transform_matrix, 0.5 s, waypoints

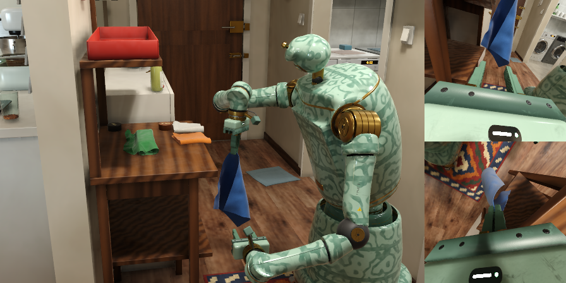R 477 -77 779, 8 3 -100, 67 74 8, 2. L 499 147 570, 0 -100 0, -100 0 0, 42. Base. Camera 848 1419 1324, -18 -93 -31, -98 19 0
right matrix: -0.737 0.670 0.082 0.477 0.674 0.738 0.034 -0.077 -0.038 0.080 -0.996 0.779; gripper: 0.002
left matrix: -0.004 -1.000 0.001 0.499 0.003 -0.001 -1.000 0.147 1.000 -0.004 0.003 0.570; gripper: 0.042
base: 0.000 0.000 0.000

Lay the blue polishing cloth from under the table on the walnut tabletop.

right matrix: -0.895 0.439 0.078 0.475 0.442 0.897 0.022 -0.077 -0.060 0.054 -0.997 0.779; gripper: 0.000
left matrix: 0.001 -1.000 0.003 0.504 0.068 -0.003 -0.998 0.125 0.998 0.002 0.068 0.562; gripper: 0.046
